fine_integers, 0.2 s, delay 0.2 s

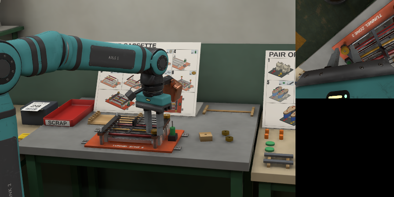R 600 -79 69, 0 0 -100, 13 99 0, 34. Camera -598 -880 598, 79 54 -28, 55 -83 -4
59975,-7925,6937,1977,31353,-54,3406

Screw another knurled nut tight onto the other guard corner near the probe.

60059,-7949,6925,-14233,27979,-26,3406
